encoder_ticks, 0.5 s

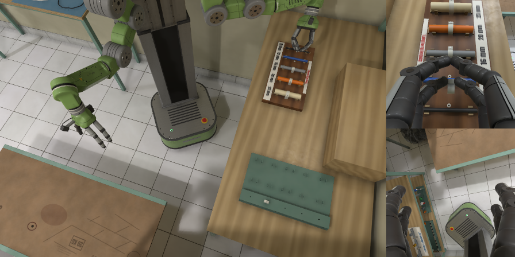R joints 40 -32 82 71 140 136 -127, 414 -419 141, 31 -3 -95, -72 -66 -21, 126, tips 18 -74 147, 18 74 147, -18 74 147, -18 -74 147. L joints 86 6 68 21 106 -154 44, 249 595 102, 57 -40 -72, -58 -82 -1, 0, tips 18 6 146, 18 -7 146, -18 -11 146, -18 13 146. Torso joints 736. Base. Camera 943 -73 1094, -41 6 -91, 28 96 -7
2499,1686,2979,2859,3637,3590,604,126,18,-74,147,18,74,147,-18,74,147,-18,-74,147,3032,2113,2824,2289,3252,300,2551,0,18,6,146,18,-7,146,-18,-11,146,-18,13,146,736,0,0,2048

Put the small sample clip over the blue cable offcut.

2499,1680,2982,2863,3635,3593,602,126,18,-74,147,18,74,147,-18,74,147,-18,-74,147,3033,2117,2820,2287,3252,299,2549,0,18,4,145,18,-3,144,-18,-5,144,-18,8,145,736,-1,0,2048
